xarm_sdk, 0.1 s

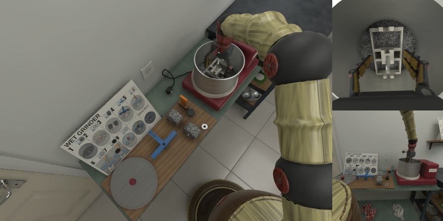R 670 -426 162, 1 0 -100, 99 16 1, 100. Base. Camera 345 84 951, 36 -18 -91, -63 -77 -10
arm.set_servo_cartesian([669.9, -425.5, 162.1, 179.6, 0.0, 99.2])
arm.set_gripper_position(642)
base.move(0.0, 0.0, 0.0)

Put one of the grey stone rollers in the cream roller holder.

arm.set_servo_cartesian([669.5, -424.8, 185.4, 179.5, 0.0, 99.2])
base.move(0.1, 0.2, 0.0)
